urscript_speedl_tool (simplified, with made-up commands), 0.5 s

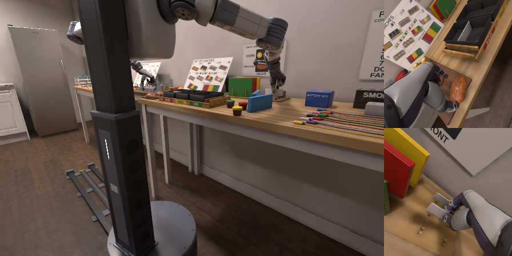R 491 159 1195, 1 100 1, 70 -2 71, 0, tips 15 41 123, 23 52 126, 6 52 125, -10 40 58, -21 40 52. L -304 135 1395, -1 100 0, -98 -1 -20, 45, tips 15 -6 124, 15 -88 125, 6 -44 74, -10 -40 66, -21 -39 60. Base. Camera 1069, -1 30 95, 100 4 0

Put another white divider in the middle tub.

right: speedl(in_tool([0.063, -0.053, -0.215, 0.00, 0.00, 0.00]), a=5)
right: rq_move(255)
right: set_thumb([0.000, 0.000, 0.000])
right: set_index([0.000, 0.000, 0.000])
right: set_middle([0.000, 0.000, 0.000])
right: set_ring([-0.001, 0.004, -0.003])
right: set_little([0.000, 0.000, 0.000])
left: speedl(in_tool([0.000, 0.000, 0.000, 0.00, 0.00, 0.00]), a=5)
left: rq_move(135)
left: set_thumb([0.000, 0.000, 0.000])
left: set_index([0.000, 0.000, 0.000])
left: set_middle([0.000, 0.000, 0.000])
left: set_ring([0.000, 0.000, 0.000])
left: set_little([0.000, 0.000, 0.000])
set_base([0.000, 0.000, 0.000])
